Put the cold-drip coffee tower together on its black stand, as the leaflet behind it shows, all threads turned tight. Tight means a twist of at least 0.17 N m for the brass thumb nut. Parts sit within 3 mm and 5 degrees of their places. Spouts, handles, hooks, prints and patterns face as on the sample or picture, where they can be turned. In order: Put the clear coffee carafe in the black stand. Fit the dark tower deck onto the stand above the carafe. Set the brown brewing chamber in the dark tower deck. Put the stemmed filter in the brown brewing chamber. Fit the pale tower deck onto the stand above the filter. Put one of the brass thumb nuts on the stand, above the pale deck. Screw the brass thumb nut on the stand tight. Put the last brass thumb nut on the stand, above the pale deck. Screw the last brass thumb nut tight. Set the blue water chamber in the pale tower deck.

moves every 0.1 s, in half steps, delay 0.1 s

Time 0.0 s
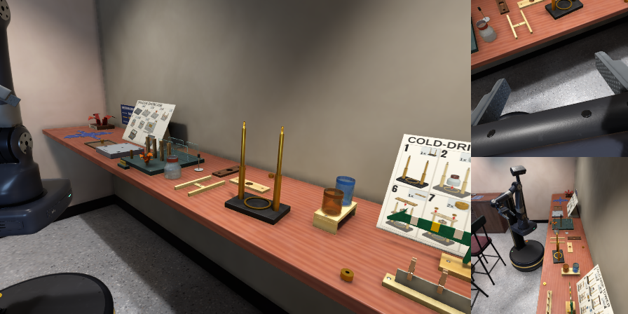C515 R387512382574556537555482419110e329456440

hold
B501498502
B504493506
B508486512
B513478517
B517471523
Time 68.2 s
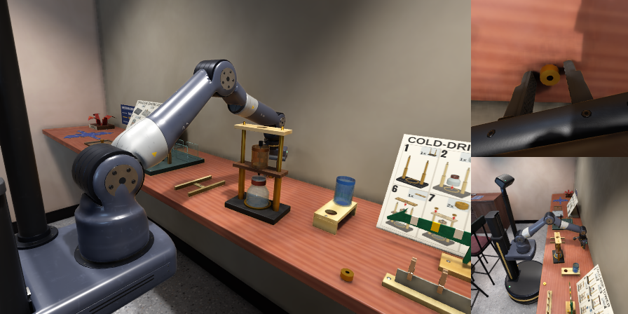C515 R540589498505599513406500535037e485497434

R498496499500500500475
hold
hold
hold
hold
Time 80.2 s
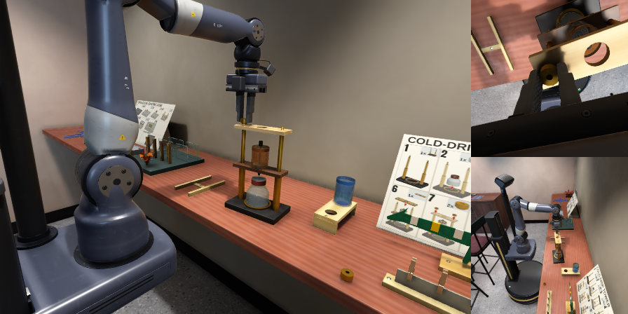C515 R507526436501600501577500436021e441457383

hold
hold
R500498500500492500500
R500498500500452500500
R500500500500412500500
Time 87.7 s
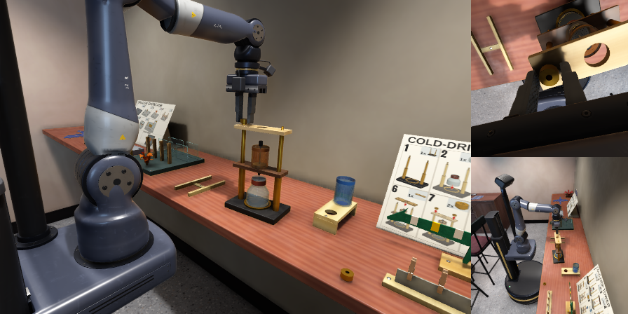C515 R507526436501600500577500437029e442457383

R500500500500476500500
R500500500500430500500
R500498500500398500500
R500498500500390500500
R501500498500390500500
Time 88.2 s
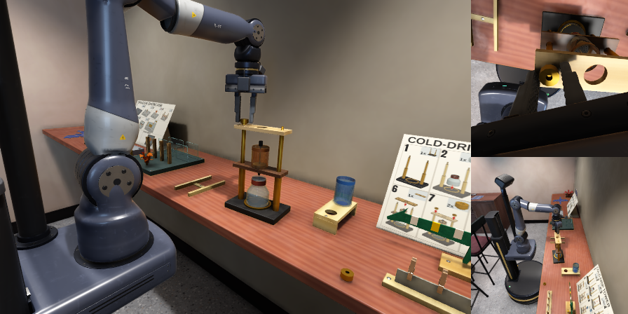C515 R507526436500600500599500486029e442457383

R501500498500388500500
R500500497500388500500
R498500499500388500500
R500500500500386500500
R500498500500388500500
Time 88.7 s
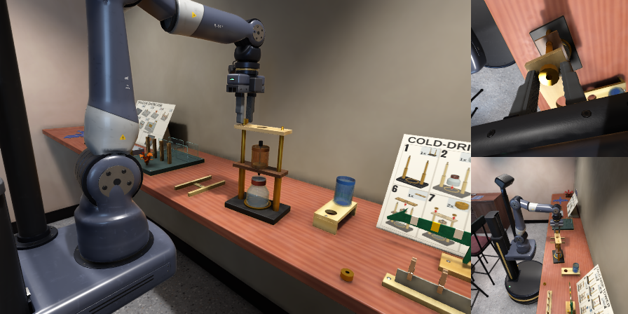C515 R507526436501600500562500578029e442457384

R501498498500388500500
R500500497500390500500
R500500500500388500500
R500500500500388500500
R500500500500386500500
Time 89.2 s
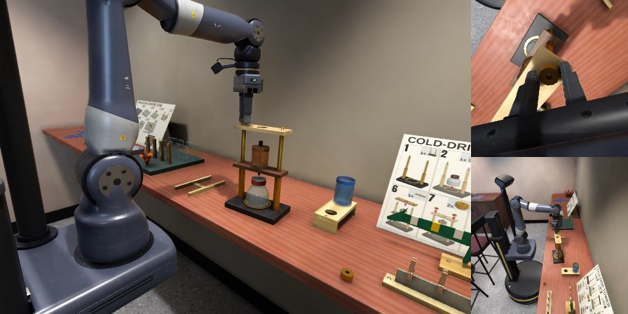C515 R508526436501600500463500593029e442457384

R500500497500388500500
R500498497500390500500
R500498500500388500500
R500500500500388500500
R500500500500388500500
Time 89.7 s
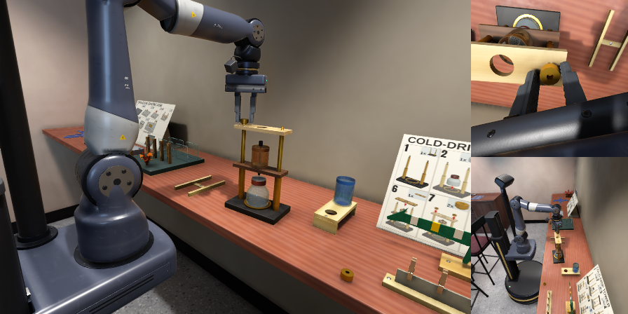C515 R507526436501600500401501514029e442457383

R501500498500390500500
R501500498500390500500
R498500499500388500500
R498498499500388500500
R500498500500388500500
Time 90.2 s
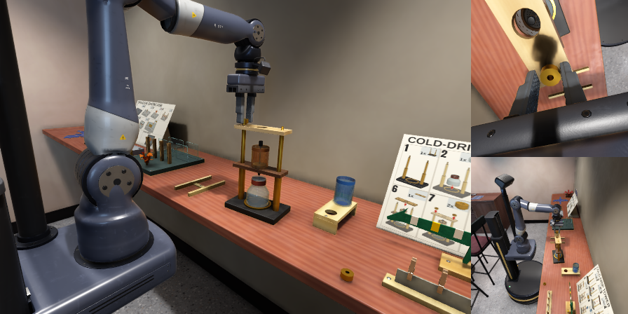C515 R507526436501600500438500421029e442457384

R501500498503388500500
R501500498503388500500
R500498497500388500500
R500500500498412499500
R500500500500456500500
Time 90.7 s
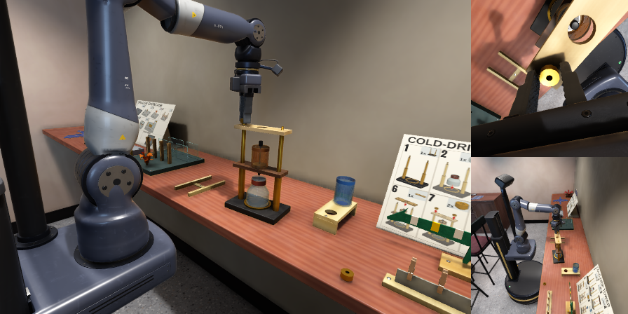C515 R508526436500600500535500406029e442457383

hold
hold
R498500499500502500492
hold
hold
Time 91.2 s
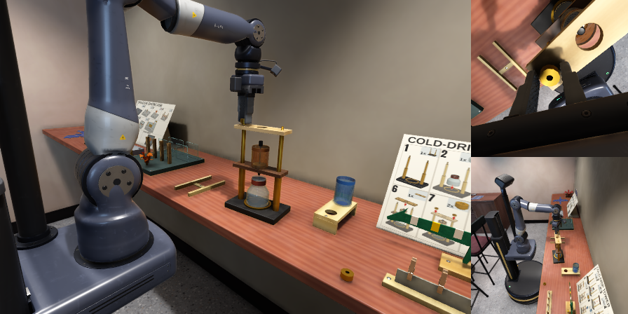C515 R507526436500600500545500411025e442457384

R501498498500500500492
hold
hold
R500500500500524500500
R500500500500566500500
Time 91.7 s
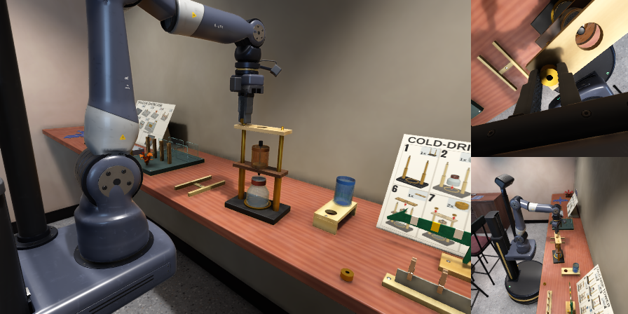C515 R507526436500600500543500410022e442457384

R500500500500594500500
R500500500500604500500
R500500500500606500500
R500500500500606500500
R500500500500606500500
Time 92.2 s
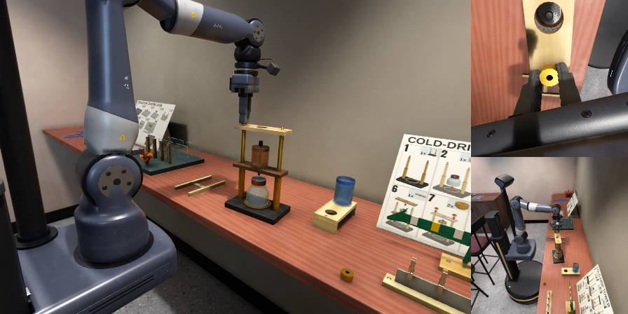C515 R507526436501600501456501410022e442457383

R500500500500606500500
R500500500499606502500
R502500501499608502500
R502500501500606500500
R502500501502606501500
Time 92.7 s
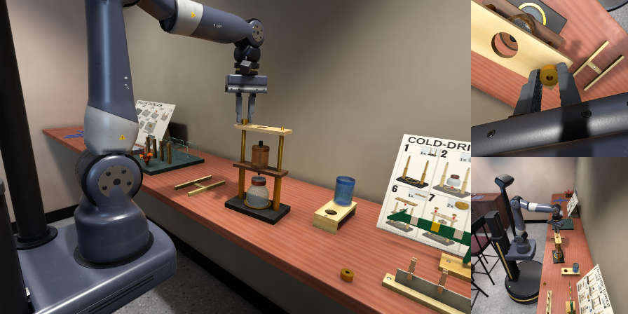C515 R507526436501600500401501488022e442457383

R502500501502606501500
R502500501502608501500
R502500501502606501500
R502500501502606501500
R503500500502606501500
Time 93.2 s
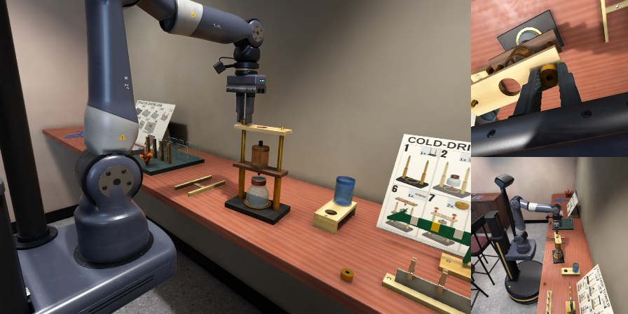C515 R507526436501600500435501576022e442457383

R503500500502608501500
R503500500502606501500
R503500500502606501500
R503500500502606501500
R503500500500608500500
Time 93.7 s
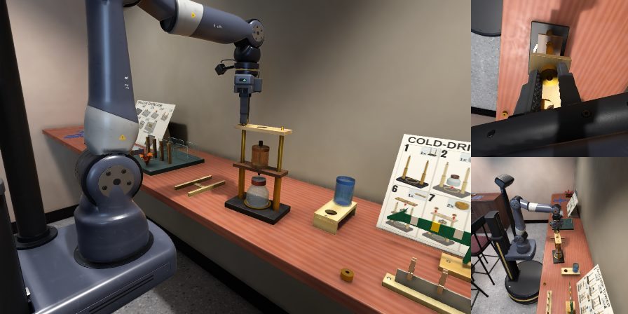C515 R507526436500600500529500596022e442457383

R503500500500582500500
R503500500500540500500
hold
hold
R501500498500540500500
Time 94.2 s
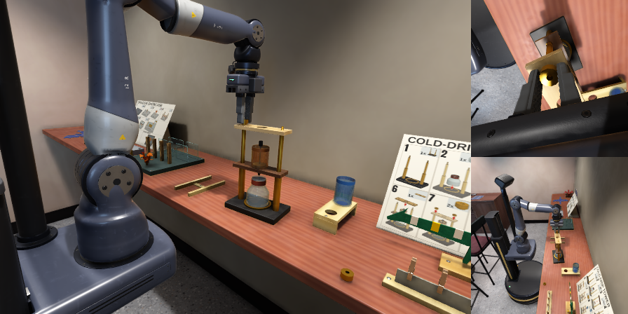C515 R507526436500600500570500571022e442457384

R501500498500582500500
R501500498500596500500
R501500498500598500500
R501500498500600500500
R501500498500600500500
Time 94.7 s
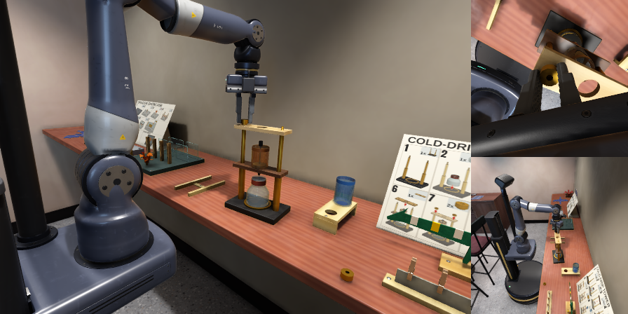C515 R507526436501600500600499504022e442457383

R501500498500600500500
R501500498500592500500
R501500498502558501500
hold
hold
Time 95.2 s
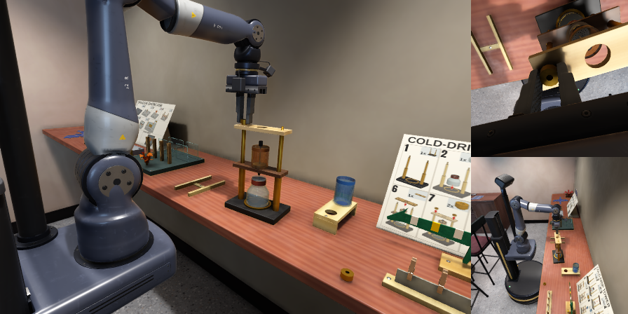C515 R507526436501600500577500436022e442457383

R501500498500500500500
hold
hold
R501500498500500500510
R501500498500500500508
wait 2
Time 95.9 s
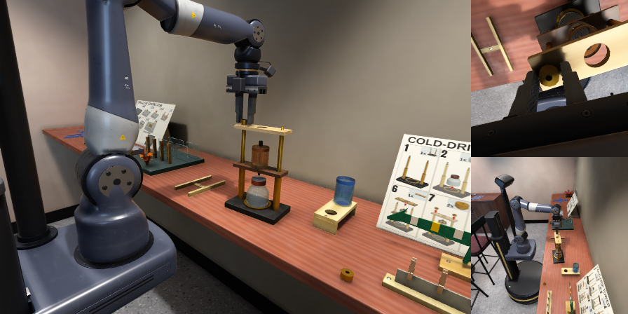C515 R508526436501600500577500436030e442457383

R500498500500492500500
R500498500500458500500
R500500500500422500500
R498500499500404500500
R498500499500402500500
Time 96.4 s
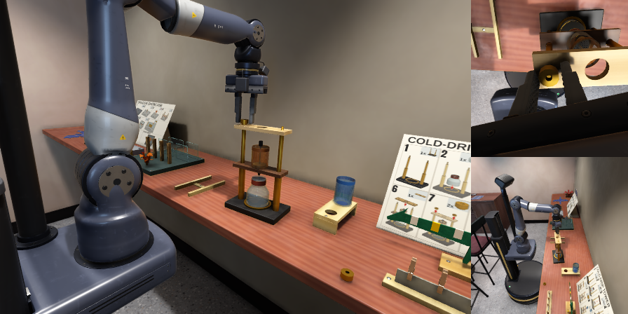C515 R508526436501600500595499470030e442457384

R498500499500402500500
R501500498500400500500
R501498498500402500500
R501498498500402500500
R500500500500402500500
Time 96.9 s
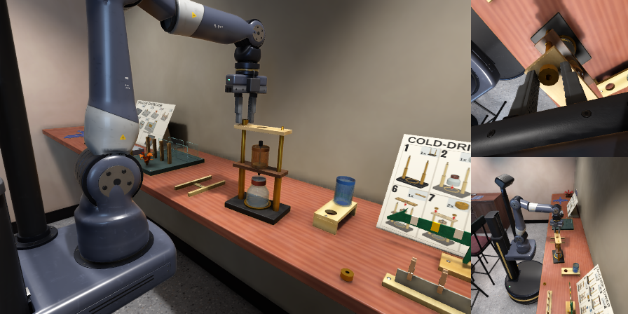C515 R508526436501600500581500558030e442457384

R500500500500402500500
R498500499500402500500
R500500497502410501500
R501500498502442501500
hold
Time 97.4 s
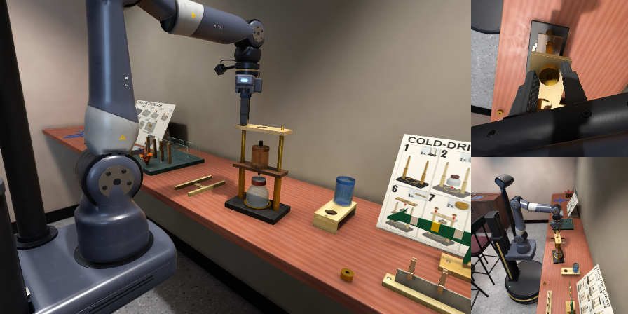C515 R507526436500600500509500600030e442457383

R500498500
R498498499500500500492
hold
R500500500500500500492
R500500500
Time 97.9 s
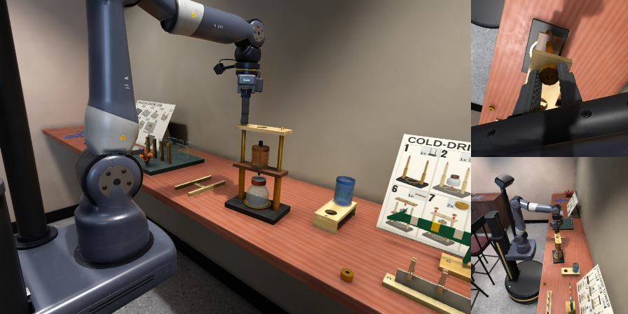C515 R507526436500600500505500600023e442457383

R500500500500508500492
R500500500500546500500
R500500500500584500500
R500500500500602500500
R500500500500606500500
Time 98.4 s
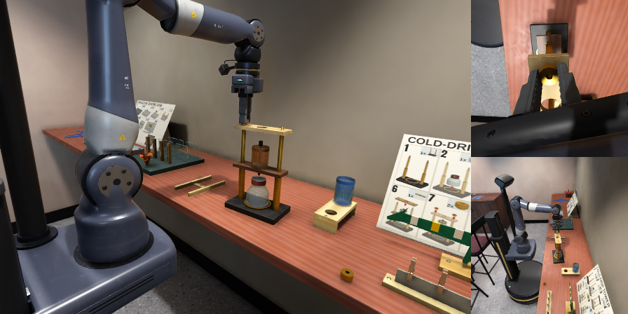C515 R507526436500600501545499589022e442457383

R500500500499606502500
R500500500499606502500
R500500500500608500500
R502500501500600500500
R502500501500562500500
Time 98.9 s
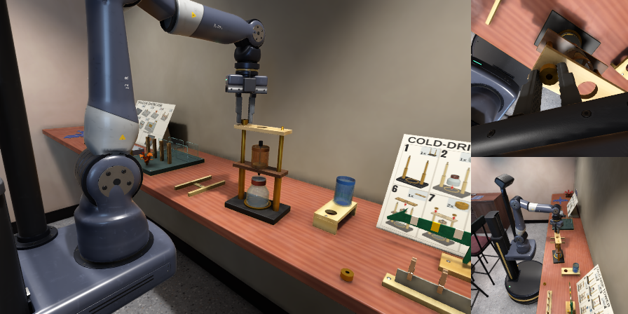C515 R507526436500600500599500511022e442457383

R502500501500524500500
hold
hold
R502500501500528500490
R502500501500552500500
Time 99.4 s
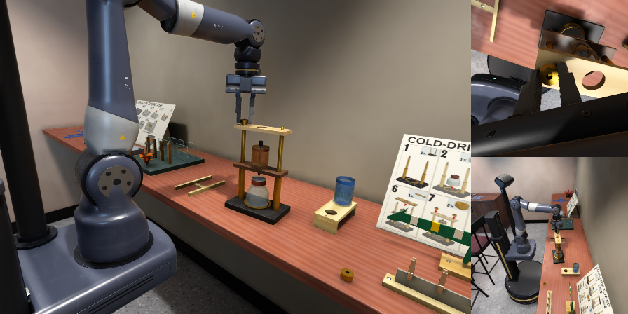C515 R507526436500600500599500489022e442457384

R502500501501538498500
hold
hold
R502500501500500500500
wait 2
R502500501500528500500
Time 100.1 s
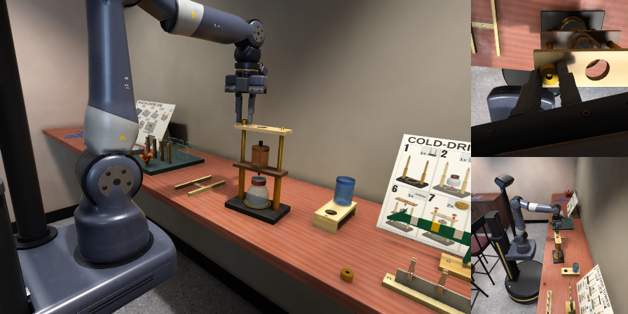C515 R507526436500600500594500466022e442457384

R502500501500552500500
R502500501501538498500
R502500501501514498500
hold
hold
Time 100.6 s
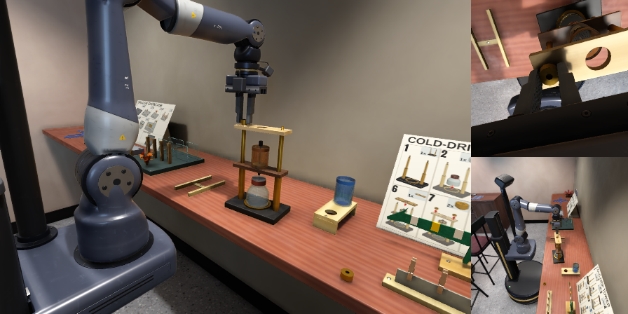C515 R507526436500600500582500443022e442457383

R502500501500498500510
R502500501500498500507
hold
hold
R501500498500478500500
